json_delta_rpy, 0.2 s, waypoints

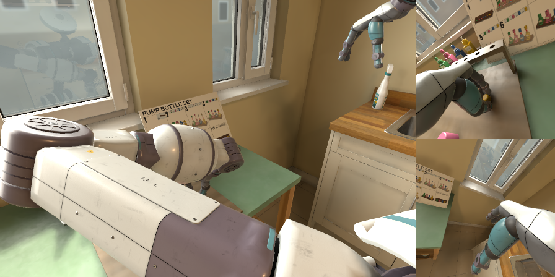R 705 -281 1320, 0 0 -100, 100 0 0, 119, tips 21 -14 152, 30 130 154, 6 130 155. L 694 298 880, 4 6 -100, -64 -76 -7, 18, tips 22 -37 153, 34 -74 155, 9 -76 154. Base. Camera 36 400 1455, 86 -21 -46, -24 -97 -2

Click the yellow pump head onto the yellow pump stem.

{"right": {"position": {"x": 0.7, "y": 0.5, "z": -0.3}}, "left": {"position": {"x": 0.0, "y": 0.9, "z": -2.5}, "rotation": {"roll": 0.1, "pitch": 0.0, "yaw": 0.0}, "grip": 0.00, "thumb": {"thumb_x": -0.3, "thumb_y": -3.1, "thumb_z": 0.0}, "index": {"index_x": -1.0, "index_y": 6.0, "index_z": 0.0}, "middle": {"middle_x": 0.0, "middle_y": 5.0, "middle_z": 0.0}}}
